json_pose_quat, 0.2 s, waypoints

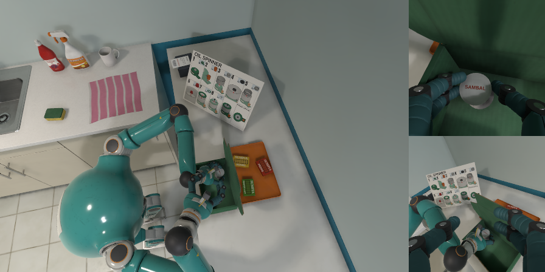R 477 -79 389, 51 73 -46, 73 -65 -22, 48, tips 0 -33 146, 12 32 146, -12 32 147. L 546 57 43, 65 24 -72, 19 -97 -15, 37, tips 0 29 145, 12 -23 146, -12 -29 147. Base. Camera 443 -308 1164, 5 46 -89, 98 -20 -4
{"right": {"position": [0.477, -0.079, 0.389], "rotation": [0.295, -0.801, -0.296, -0.429], "gripper": 0.048, "thumb": [0.000, -0.033, 0.146], "index": [0.012, 0.032, 0.146], "middle": [-0.012, 0.032, 0.147]}, "left": {"position": [0.546, 0.057, 0.043], "rotation": [0.105, -0.926, -0.061, -0.357], "gripper": 0.037, "thumb": [0.000, 0.029, 0.145], "index": [0.012, -0.023, 0.146], "middle": [-0.012, -0.029, 0.147]}, "base": [0.000, 0.000, 0.000]}

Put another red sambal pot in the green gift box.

{"right": {"rotation": [0.295, -0.801, -0.297, -0.428], "gripper": 0.049, "thumb": [0.000, -0.034, 0.146], "index": [0.012, 0.032, 0.147], "middle": [-0.012, 0.033, 0.146]}, "left": {"position": [0.545, 0.056, 0.057], "rotation": [0.099, -0.926, -0.046, -0.363], "gripper": 0.062, "thumb": [0.000, 0.044, 0.145], "index": [0.012, -0.042, 0.147], "middle": [-0.012, -0.044, 0.147]}}
